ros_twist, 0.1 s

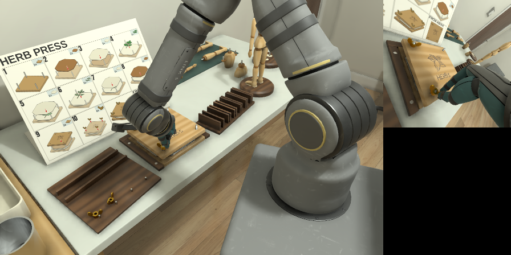R 399 -105 67, -1 -8 -100, 6 -100 8, 0, tips 13 33 105, 14 44 105, 5 38 53. Base. Camera 112 434 586, 30 -73 -61, -93 -36 -2

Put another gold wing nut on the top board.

twist: {linear: {x: 0.000, y: 0.000, z: 0.000}, angular: {x: 0.00, y: 0.00, z: 0.00}}
gripper: {position: 0.014}
thumb: {thumb_x: -0.010, thumb_y: -0.141, thumb_z: 0.019}
index: {index_x: -0.006, index_y: 0.147, index_z: 0.015}
middle: {middle_x: -0.010, middle_y: 0.079, middle_z: 0.202}
cmd_vel: {linear: {x: 0.000, y: 0.000}, angular: {z: 0.00}}
